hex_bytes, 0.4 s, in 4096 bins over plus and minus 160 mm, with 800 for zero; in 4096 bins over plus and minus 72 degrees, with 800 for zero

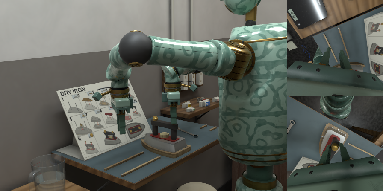R 110 388 1353, 1 100 -2, -1 -2 -100, 29. L -90 374 1196, 1 100 0, -25 0 97, 29. Base. Camera 525, -1 21 98, 100 3 0

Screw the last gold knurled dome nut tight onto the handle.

7FB7FD801802801515D14800800800800800800BD0800800800
